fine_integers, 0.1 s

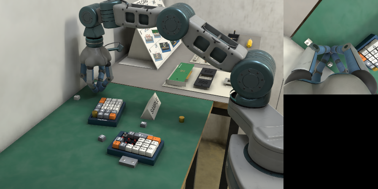R 573 -379 33, 0 0 -100, 27 96 0, 11, tips 0 -14 157, 15 0 156, 0 16 156, -16 0 156. Base. Camera 405 638 530, 0 -89 -46, -100 -1 1
57340,-37919,3326,4340,31099,2,1136,0,-1447,15657,1483,0,15639,0,1589,15627,-1564,0,15610,0,0,0

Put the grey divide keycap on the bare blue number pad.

56518,-35537,6113,2297,31316,6,0,0,-827,15347,583,0,15138,0,647,15128,-706,0,15232,4,1,4
